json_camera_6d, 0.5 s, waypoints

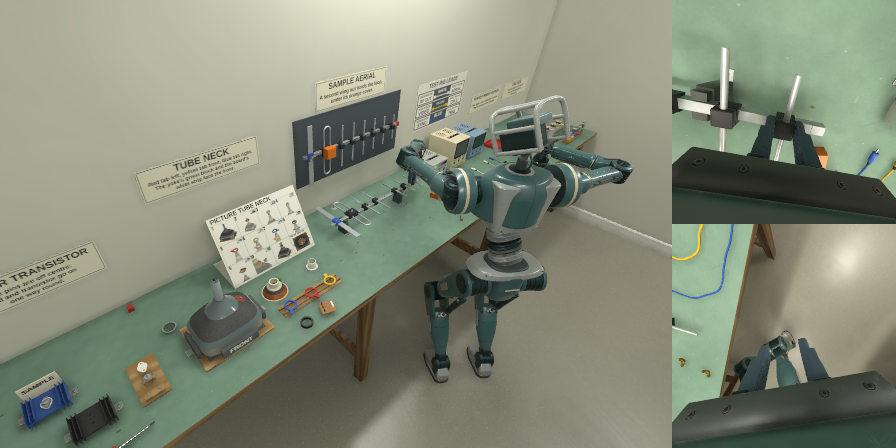R 973 -193 1815, -1 80 60, 97 16 -20, 40. L 423 -245 2025, -1 79 61, 75 -40 53, 25. Base. Camera 1113, 1 -80 -60
{"right": {"position": [0.973, -0.193, 1.815], "rotation": [0.258, -0.578, 0.774, 0.966, 0.165, -0.199], "gripper": 0.040}, "left": {"position": [0.423, -0.245, 2.025], "rotation": [-0.666, -0.463, 0.584, 0.746, -0.404, 0.530], "gripper": 0.025}, "base": [0.000, 0.000, 0.000]}

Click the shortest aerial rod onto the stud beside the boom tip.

{"right": {"position": [0.973, -0.193, 1.815], "rotation": [0.258, -0.578, 0.775, 0.966, 0.165, -0.199], "gripper": 0.040}, "left": {"position": [0.423, -0.233, 2.035], "rotation": [-0.666, -0.463, 0.585, 0.746, -0.403, 0.530], "gripper": 0.016}, "base": [0.000, 0.000, 0.000]}
